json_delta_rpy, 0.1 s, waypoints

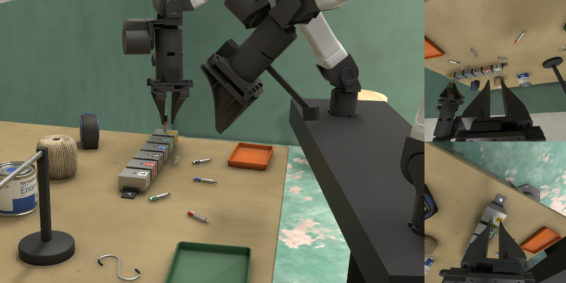R 468 -201 60, -4 16 -99, -98 -18 1, 18. L 359 97 144, 59 -23 -77, 36 93 0, 23. Camera 419 1121 461, -4 -95 -32, -100 2 4

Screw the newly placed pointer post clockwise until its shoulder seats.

{"right": {"position": {"x": 4.4, "y": 1.5, "z": 0.4}, "rotation": {"roll": 0.3, "pitch": -0.9, "yaw": 2.5}, "grip": 0.00}, "left": {"position": {"x": 0.0, "y": 0.0, "z": -0.1}, "rotation": {"roll": 0.2, "pitch": 0.5, "yaw": -0.7}}}
